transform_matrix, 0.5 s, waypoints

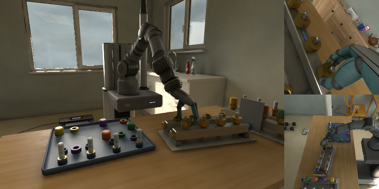R 600 33 92, 0 0 -100, 96 29 0, 33, tips 13 17 105, 21 62 106, 5 63 106. Base. Camera 1050 -328 307, -90 39 -21, 39 92 0
matrix: -0.290 0.957 -0.005 0.600 0.957 0.290 0.002 0.033 0.003 -0.004 -1.000 0.092; gripper: 0.033; thumb: 0.013 0.017 0.105; index: 0.021 0.062 0.106; middle: 0.005 0.063 0.106
base: 0.000 0.000 0.000

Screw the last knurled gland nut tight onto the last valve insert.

matrix: -0.432 0.901 -0.042 0.594 0.902 0.431 -0.019 0.025 0.001 -0.046 -0.999 0.094; gripper: 0.070; thumb: 0.012 -0.002 0.105; index: 0.020 0.087 0.104; middle: 0.005 0.085 0.104
